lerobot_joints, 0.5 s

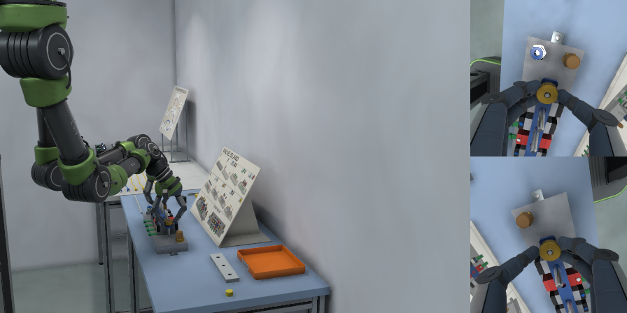R joints -56 20 78 -36 -82 -112, 431 186 891, -1 0 -100, -98 21 1, 26, tips 0 -22 144, 12 21 146, -12 22 146. L joints 32 -7 111 16 -67 155, 430 407 891, -1 0 -100, 99 15 -1, 21, tips 0 19 145, 12 -19 146, -12 -19 146. Torso joints 708. Base. Camera 168 -1431 1453, 29 94 -21, 96 -29 0
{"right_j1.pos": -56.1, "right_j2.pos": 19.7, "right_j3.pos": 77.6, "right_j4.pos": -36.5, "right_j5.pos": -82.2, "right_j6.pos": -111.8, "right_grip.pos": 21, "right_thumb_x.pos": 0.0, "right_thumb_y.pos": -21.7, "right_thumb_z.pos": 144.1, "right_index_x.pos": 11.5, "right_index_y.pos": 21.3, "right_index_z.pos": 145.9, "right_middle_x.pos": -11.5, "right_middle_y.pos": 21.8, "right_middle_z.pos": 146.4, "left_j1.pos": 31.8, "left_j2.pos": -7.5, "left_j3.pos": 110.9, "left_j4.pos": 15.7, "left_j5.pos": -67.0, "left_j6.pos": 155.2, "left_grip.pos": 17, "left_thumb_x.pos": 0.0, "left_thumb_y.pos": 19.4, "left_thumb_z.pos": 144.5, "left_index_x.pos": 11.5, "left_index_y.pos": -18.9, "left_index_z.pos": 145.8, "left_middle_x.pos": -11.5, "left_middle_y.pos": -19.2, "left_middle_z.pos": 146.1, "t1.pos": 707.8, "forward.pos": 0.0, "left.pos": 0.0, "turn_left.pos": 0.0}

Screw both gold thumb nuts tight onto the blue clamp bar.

{"right_j1.pos": -50.9, "right_j2.pos": 13.3, "right_j3.pos": 86.5, "right_j4.pos": -8.3, "right_j5.pos": -60.3, "right_j6.pos": -167.2, "right_grip.pos": 24, "right_thumb_x.pos": 0.0, "right_thumb_y.pos": -24.3, "right_thumb_z.pos": 145.0, "right_index_x.pos": 11.5, "right_index_y.pos": 23.7, "right_index_z.pos": 145.9, "right_middle_x.pos": -11.5, "right_middle_y.pos": 23.9, "right_middle_z.pos": 146.4, "left_j1.pos": 38.0, "left_j2.pos": 1.1, "left_j3.pos": 101.9, "left_j4.pos": 40.8, "left_j5.pos": -99.7, "left_j6.pos": 99.0, "left_grip.pos": 4, "left_thumb_x.pos": 0.0, "left_thumb_y.pos": 7.2, "left_thumb_z.pos": 140.4, "left_index_x.pos": 11.5, "left_index_y.pos": -9.5, "left_index_z.pos": 142.9, "left_middle_x.pos": -11.5, "left_middle_y.pos": -8.8, "left_middle_z.pos": 143.2, "t1.pos": 707.9, "forward.pos": 0.0, "left.pos": -0.1, "turn_left.pos": 0.0}
